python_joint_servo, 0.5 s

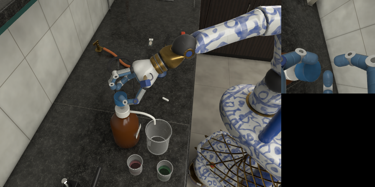R joints -79 18 -9 84 11 16 51, 269 651 315, 27 83 -49, 89 -2 45, 29, tips 0 -27 133, 17 10 133, -18 10 133. Torso joints 506. Camera -149 806 828, 55 -33 -77, -54 -84 -3
arm.servo_j([-1.382, 0.323, -0.160, 1.475, 0.185, 0.287, 0.885])
arm.gripper.move(0.029)
arm.move_thumb(0.000, -0.027, 0.133)
arm.move_index(0.017, 0.010, 0.133)
arm.move_middle(-0.018, 0.010, 0.133)
torso.move(0.506)

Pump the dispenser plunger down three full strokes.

arm.servo_j([-1.377, 0.330, -0.150, 1.514, 0.191, 0.232, 0.877])
arm.gripper.move(0.011)
arm.move_thumb(0.000, -0.017, 0.133)
arm.move_index(0.008, 0.005, 0.133)
arm.move_middle(-0.011, 0.006, 0.133)
